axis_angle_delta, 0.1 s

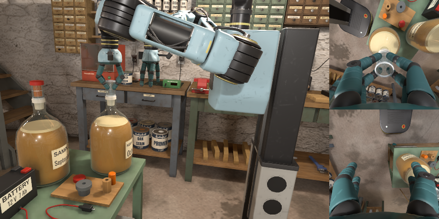R 380 -162 329, 0 0 -100, 0 100 0, 112, tips 19 -66 131, 19 66 131, -19 66 131, -19 -66 131. L 484 11 330, 0 -1 -100, 91 42 0, 8, tips 20 12 129, 19 -12 129, -19 -12 129, -19 13 129. Base. Camera 123 810 487, 18 -95 -27, -98 -20 4

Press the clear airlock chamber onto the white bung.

right position: 0.0 0.0 0.0
left position: 0.0 0.1 0.0; rotation: 0.16 -0.79 0.59 0.1; gripper: 0.0; thumb: 0.0 -0.8 -0.3; index: 0.0 1.4 -0.6; middle: 0.0 1.3 -0.6; ring: 0.0 -1.4 -0.7
base: 0.0 0.0 0.0
